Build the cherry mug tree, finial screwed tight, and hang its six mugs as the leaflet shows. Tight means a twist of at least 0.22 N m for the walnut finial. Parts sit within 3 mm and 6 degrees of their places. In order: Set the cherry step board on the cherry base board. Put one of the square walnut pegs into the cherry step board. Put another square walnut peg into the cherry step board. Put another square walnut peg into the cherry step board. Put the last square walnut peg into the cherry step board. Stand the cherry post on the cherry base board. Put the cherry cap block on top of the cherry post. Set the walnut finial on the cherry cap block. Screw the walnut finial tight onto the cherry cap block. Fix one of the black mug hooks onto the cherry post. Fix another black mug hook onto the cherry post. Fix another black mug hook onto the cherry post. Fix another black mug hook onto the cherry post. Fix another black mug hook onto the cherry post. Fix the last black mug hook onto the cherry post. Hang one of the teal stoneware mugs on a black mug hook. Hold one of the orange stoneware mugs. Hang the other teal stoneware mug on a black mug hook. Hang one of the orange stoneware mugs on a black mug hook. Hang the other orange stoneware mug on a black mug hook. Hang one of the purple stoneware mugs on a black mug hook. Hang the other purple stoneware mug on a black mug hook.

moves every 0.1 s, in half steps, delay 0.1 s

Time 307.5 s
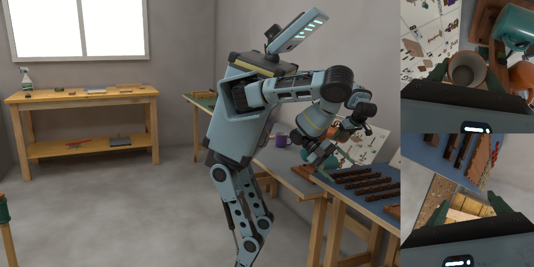C517 R636626509557546432561421497090e612541497 L683629623483581556405501470078e685556663

L480516494
L481514493
L487514495
L492512497
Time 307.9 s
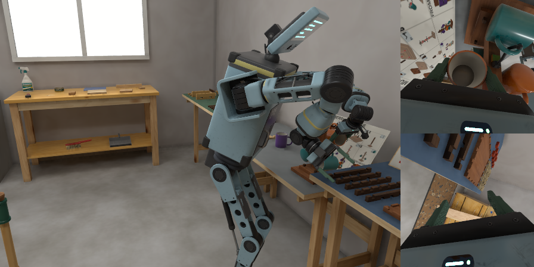C517 R636626509557546432561421497090e612541497 L679632622483581556405500470078e685559662

L495506498
hold
hold
hold
L501500502500500500512
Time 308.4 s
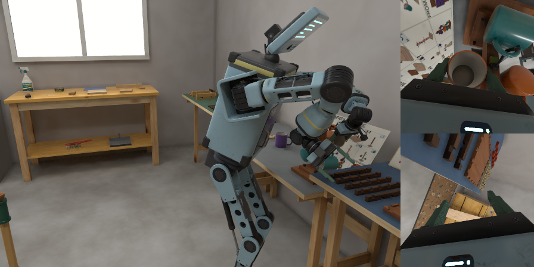C517 R636626509557546432561421497090e612541497 L679633622483581556405500470078e685559662

hold
L500500500
hold
hold
